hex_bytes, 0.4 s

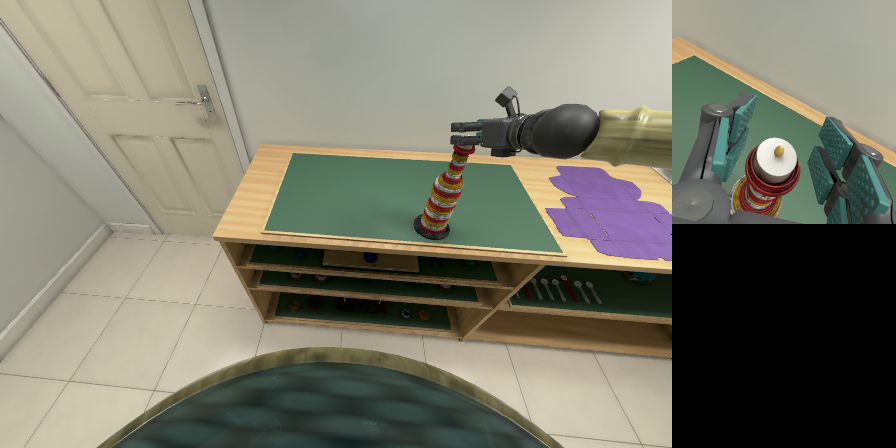R 330 324 600, -20 46 87, 97 0 23, 60. Base. Camera 687, 0 74 67, 100 0 0

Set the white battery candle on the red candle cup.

7A5807726800800800763800800800
